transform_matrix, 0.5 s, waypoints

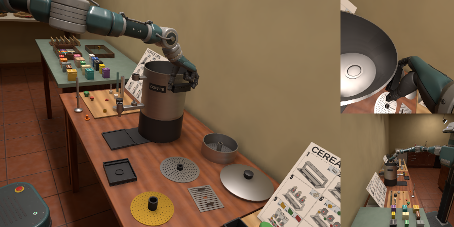R 597 -585 292, 0 -3 -100, 96 -28 1, 94, tips 15 -8 124, 24 101 126, 7 101 125, -10 41 59, -22 40 54. Base. Camera -171 -1206 656, 68 58 -45, 69 -71 12
matrix: 0.275 0.961 0.005 0.597 0.961 -0.275 -0.027 -0.585 -0.024 0.012 -1.000 0.292; gripper: 0.094; thumb: 0.015 -0.008 0.124; index: 0.024 0.101 0.126; middle: 0.007 0.101 0.125; ring: -0.010 0.041 0.059; little: -0.022 0.040 0.054
base: 0.000 0.000 0.000

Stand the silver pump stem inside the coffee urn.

matrix: 0.275 0.961 0.007 0.597 0.961 -0.275 -0.027 -0.585 -0.024 0.014 -1.000 0.303; index: 0.024 0.102 0.126; middle: 0.007 0.102 0.125; ring: -0.010 0.041 0.064; little: -0.022 0.040 0.059
